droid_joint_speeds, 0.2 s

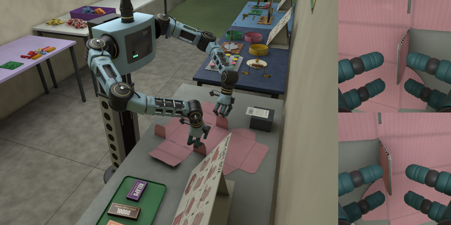R joints 66 29 -86 72 84 -64 -51, 535 -97 75, 1 27 -96, -2 96 27, 22, tips 19 -20 110, 19 19 109, -19 19 109, -19 -19 109. L joints 65 35 -86 75 85 -64 -52, 530 136 75, 1 -27 -96, -1 96 -27, 22, tips 19 19 109, 19 -19 109, -19 -19 109, -19 20 109. Torso joints 766. Base. Camera 1005 -967 919, -49 66 -57, 81 58 -3

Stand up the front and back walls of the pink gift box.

[0.02, 0.00, -0.03, 0.02, -0.03, -0.01, 0.05, 0.80, 0.000, 0.000, 0.000, 0.000, 0.000, 0.000, 0.000, 0.000, 0.000, 0.000, 0.000, 0.000, 0.00, 0.01, 0.00, 0.01, -0.02, -0.01, 0.01, 0.81, 0.000, 0.000, 0.000, 0.000, 0.000, 0.000, 0.000, 0.000, 0.000, 0.000, 0.000, 0.000, 0.001, 0.000, 0.000, 0.00]
